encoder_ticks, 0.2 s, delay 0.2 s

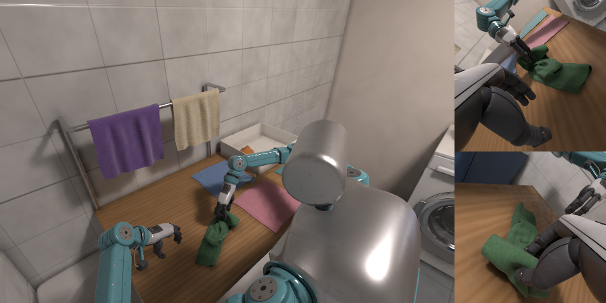R joints 92 35 -82 97 110 -58 -47, 488 -40 48, -2 11 -99, -17 98 12, 10, tips 15 30 125, 21 54 126, 4 55 126. L joints 71 57 -48 99 111 -76 -53, 506 218 88, 1 -17 -99, -6 98 -17, 50, tips 15 -14 125, 21 -79 126, 4 -79 126. Torso joints 184. Base. Camera 30 456 762, 57 -64 -51, -75 -66 -1
3089,2451,1109,3156,3300,1383,1514,10,15,30,125,21,54,126,4,55,126,2857,2695,1498,3172,3313,1187,1445,50,15,-14,125,21,-79,126,4,-79,126,184,0,0,2048

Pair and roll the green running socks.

3190,2378,1044,3140,3238,1292,1599,0,15,41,122,21,48,124,4,52,124,2855,2695,1498,3171,3313,1188,1444,50,15,-14,125,21,-79,126,4,-79,126,185,0,0,2048
